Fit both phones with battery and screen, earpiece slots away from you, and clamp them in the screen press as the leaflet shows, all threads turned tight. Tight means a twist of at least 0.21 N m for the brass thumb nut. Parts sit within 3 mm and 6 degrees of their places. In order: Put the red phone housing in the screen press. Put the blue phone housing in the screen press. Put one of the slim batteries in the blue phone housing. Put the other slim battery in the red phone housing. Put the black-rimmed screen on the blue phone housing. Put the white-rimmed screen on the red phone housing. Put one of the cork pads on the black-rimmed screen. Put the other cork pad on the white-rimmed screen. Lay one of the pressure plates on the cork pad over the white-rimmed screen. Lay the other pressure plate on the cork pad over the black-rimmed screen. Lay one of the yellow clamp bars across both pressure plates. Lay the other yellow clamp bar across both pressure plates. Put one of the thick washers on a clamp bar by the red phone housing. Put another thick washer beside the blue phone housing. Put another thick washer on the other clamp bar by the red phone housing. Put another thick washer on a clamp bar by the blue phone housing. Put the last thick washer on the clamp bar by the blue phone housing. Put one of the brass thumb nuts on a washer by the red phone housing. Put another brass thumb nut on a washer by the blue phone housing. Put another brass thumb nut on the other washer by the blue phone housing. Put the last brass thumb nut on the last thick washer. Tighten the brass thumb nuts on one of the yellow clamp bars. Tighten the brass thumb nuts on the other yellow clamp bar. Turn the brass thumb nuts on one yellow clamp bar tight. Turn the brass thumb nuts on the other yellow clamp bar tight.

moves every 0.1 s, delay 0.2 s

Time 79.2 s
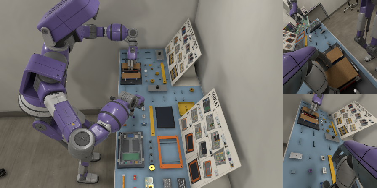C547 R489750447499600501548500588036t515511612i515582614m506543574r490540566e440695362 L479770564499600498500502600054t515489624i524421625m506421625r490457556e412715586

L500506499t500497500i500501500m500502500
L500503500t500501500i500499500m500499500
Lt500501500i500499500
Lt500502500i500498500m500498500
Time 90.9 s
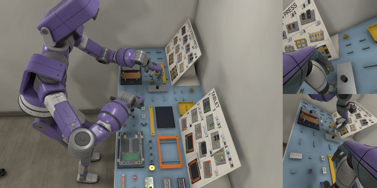C547 R489750447499600500548500588036t515511612i515582614m506543574r490540566e440695362 L523761516499600499413499452027t515474624i524432626m506432625r490460566e441735542

hold
hold
hold
L500509500500499500500
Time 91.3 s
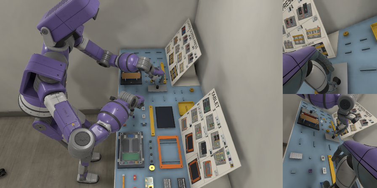C547 R489750447499600501548500588036t515511612i515582614m506543574r490540566e440695362 L524765514499600500415500448027t515474624i524432626m506432625r490460566e440736540

L501517500
L501520500
L501515500
L500509500
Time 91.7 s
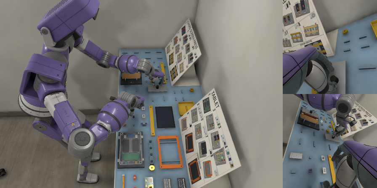C547 R489750447499600501548500588036t515511612i515582614m506543574r490540566e440695362 L524771514499600500415499447027t515474624i524432626m506432625r490460566e439737539

Lt500498500i500504500m500503500
L500501500t500495500i500506500m500505500
Li500507500m500505500
L500501500t500496501i500507500m500505500
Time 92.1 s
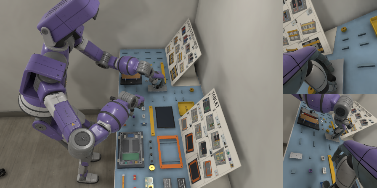C547 R489750447499600501548500588036t515511612i515582614m506543574r490540566e440695362 L524773514499600500415499447022t515472624i524435626m506434625r490460566e439738539

Lt500497500i500507499m500505500
Lt500496500i500507500m500505500
Lt500499500i500506500m500503500
Lt500495499i499502499m500502499
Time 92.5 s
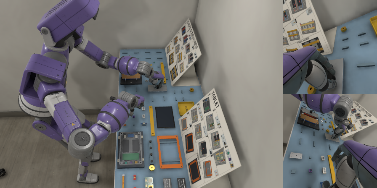C547 R489750447499600501548500588036t515511612i515582614m506543574r490540566e440695362 L524773514499600500415500447012t515469625i524443626m506440626r490460566e439738539

Lt501489497i499503498m500504498r500500498
L499499500t501485495i499504497m500506496r500500497
L500490500t501489496i499504498m500505497
L499478501t501489497i499505498m499507497r500500497
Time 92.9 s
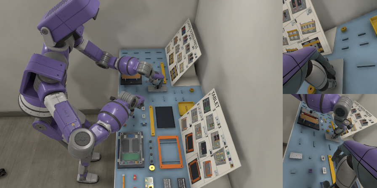C547 R489750447499600501548500588036t515511612i515582614m506543574r490540566e440695362 L524773514499600500415499447010t515467624i524444625m507440626r490460564e439738539

L493464505i499506498r500500497e505494510
L483459511t501488497m499508497e500495516
L468468521500499500500t501487496i498506498m500508497r500499497e485501525
L453484530t501485495i498506498m500509496e467506533
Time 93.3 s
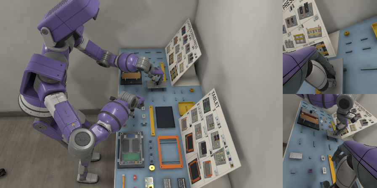C547 R489750447499600501548500588036t515511612i515582614m506543574r490540566e440695362 L521761516500600500415500447009t515466624i524445625m506440625r490460561e440736542

L444497536r500499497e454508539
L444499536e450505539
L444501535r500499498e448500538
L446503534
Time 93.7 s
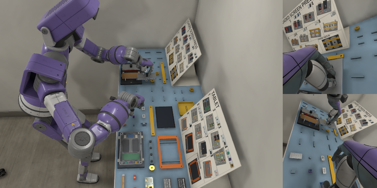C547 R489750447499600501548500588036t515511612i515582614m506543574r490540566e440695362 L501757529500600500415500447009t515466624i524445625m506440625r490459557e423738557

L455510528
L465517522
L480520513
L491519506
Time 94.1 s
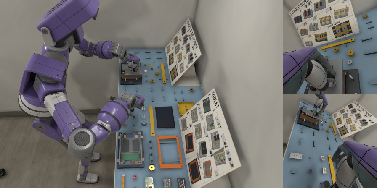C547 R489750447499600501548500588036t515511612i515582614m506543574r490540566e440695362 L483760541500600500415500447009t515466624i524445625m506440625r490458556e403736569

L498512502
L500505500
hold
hold
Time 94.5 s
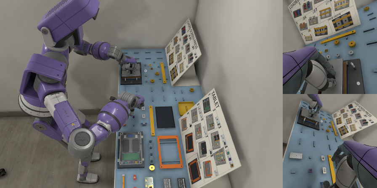C547 R489750447499600501548500588036t515511612i515582614m506543574r490540566e440695362 L480766542500600500415500447009t515466624i524445625m506440625r490458556e398736570

L500503499500502501500
L500507498500503501500
L500509499
L500508500500501500500t501489497i499505498m500507497r500499499
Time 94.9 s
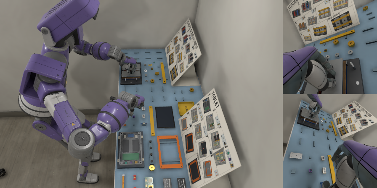C547 R489750447499600501548500588036t515511612i515582614m506543574r490540566e440695362 L480767542499600500414499449009t515466624i524445625m506440625r490458556e398736570

L500505500t500496499i500502499m500502499r500499500
Lt500501500i500499500m500499500r500501500
Lt500501500i500498500r500501501
Lt500501500i500498500m500498500
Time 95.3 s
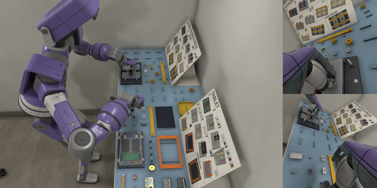C547 R489750447499600501548500588036t515511612i515582614m506543574r490540566e440695362 L480769542499600500414499449012t515468625i524444625m506438626r490458556e397736570

Lt500502500i500497500m500498500
Lt500505500i500492500m500494500r500500501
Lt500505500i500492500m500496500r500501505
Lt500503500r500501505
Lr500501506
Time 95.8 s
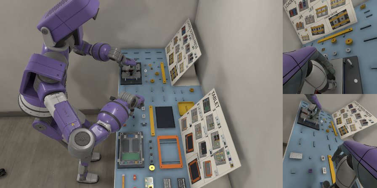C547 R489750447499600501548500588036t515511612i515582614m506543574r490540566e440695362 L480769542499600500414499449022t515472625i524436625m506433626r490458558e397736570

Lr500501505
hold
hold
L500490500
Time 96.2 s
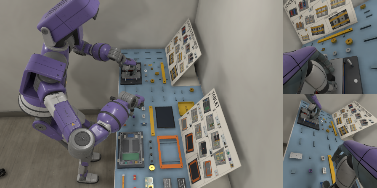C547 R489750447499600501548500588036t515511612i515582614m506543574r490540566e440695362 L480769542499600500414499449024t515473625i524434625m506433626r490460565e397736570

L500481500500500499500
L500479500
L500484500
L500490500
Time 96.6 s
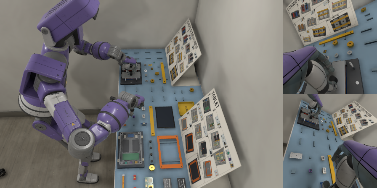C547 R489750447499600501548500588036t515511612i515582614m506543574r490540566e440695362 L480764542500600500414500449024t515473625i524434625m506433626r490460566e398735570

hold
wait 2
Lt500501500i499497501m500501499
Lt500509502i499488503m499508494
Lt500523502i497474502m499519477
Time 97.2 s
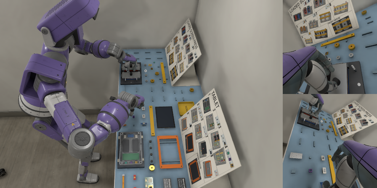C547 R489750447499600501548500588036t515511612i515582614m506543574r490540566e440695362 L480761542500600500414500449025t515473625i524434625m506434625r490460566e399735571

Lt500532499i493468498m500520462
Lt500529497i493474496m500514462
Li497485496m501504474
Li498495498
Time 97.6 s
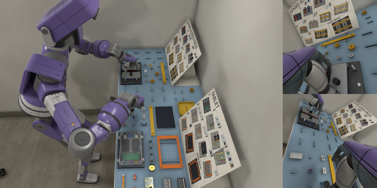C547 R489750447499600501548500588036t515511612i515582614m506543574r490540566e440695362 L480761542500600500414500449061t515504625i517400625m505456587r490460566e399735571

Lm500500495
Lm500500498
hold
hold
hold
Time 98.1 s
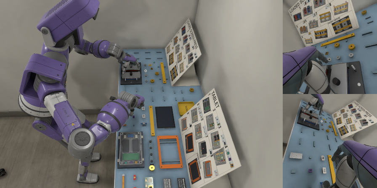C547 R489750447499600501548500588036t515511612i515582614m506543574r490540566e440695362 L480761542500600500414500449071t515512623i516395624m506457574r490460566e399735571

hold
R502500500 L501500498t501498501i500502501
R516500498 L505501484500503500500t500491501i499511502e510504495
R533500496 L509502467500505500500e520510485
R552500494500501499500 L515503449500508500500t500494501
R560500493 L518503438500510500500i500504500
R557499491 L520503432500511499500
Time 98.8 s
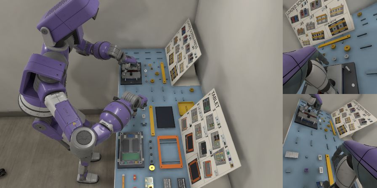C547 R498750446499600501548500588036t515511612i515582614m506543574r490540566e445696366 L483762533500600500412500453059t515505624i515405626m506457574r490460566e407739564

R548499489 L519503432500511499500t500501499
R534499486499501499500 L519503430499511500500t500500499e535508455
R520500485 L520504430499511500500t500498499e533503455
R508499490 L520504430500511500500t500496500e531500454
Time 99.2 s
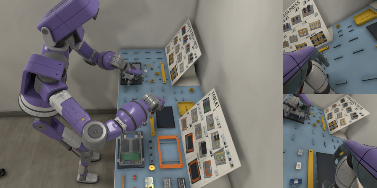C547 R520750443499600501548500588036t515512612i515582614m506543574r490540566e453697374 L490763506500600501406500467056t515503625i515408626m506457574r490460566e421744546

R502499496 L519503431500511499500t500498500i500502500e527497453
L519503431499511499500t500494501i500507501m500500498r500500499e525494453
L519503433499511500500t500498500i500501500m500500499r500500501e523490455
L518505439499510500500i500497500m500500501e520489458
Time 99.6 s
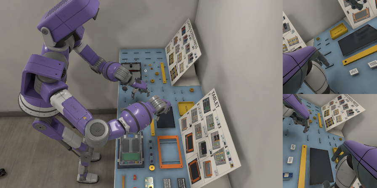C547 R523750439500600500549500587036t515511612i515582614m506543574r490540566e453696374 L498765478500600501402500482052t515500625i515409626m506457574r490460566e433743527

R500501500 L515506449499508499500t500502499m500500501r500500501e519487469
L510509465499505499500e516488485
L506511478499503500500t500501500e514489495
L503509491e507495501
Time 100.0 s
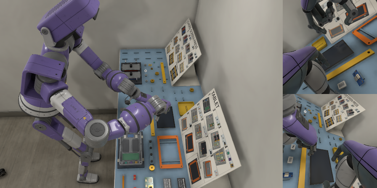C547 R523750439500600500549500587036t515511612i515582614m506543574r490540566e453697374 L505767454500600501400500495051t515498624i515408626m506457574r490460566e441738513

R500500500 L501504498499501500500
hold
hold
L500509500499500500500
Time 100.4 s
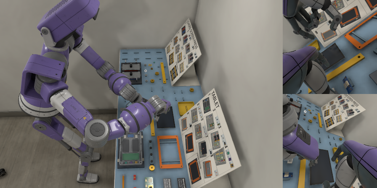C547 R523750439500600500549500587036t515511612i515582614m506543574r490540566e453697374 L506769450500600501400500497052t515499624i515408626m506457574r490460566e443736514

L500517500
L499519500
L499514500
L497508500
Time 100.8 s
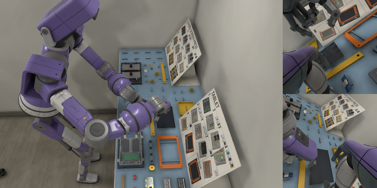C547 R523750439500600500549500587036t515511612i515582614m506543574r490540566e453697374 L506774450500600500400500497052t515499624i515408626m506457574r490460566e442738514

L495503501
L493501500
L493500500
L493500500i500501500
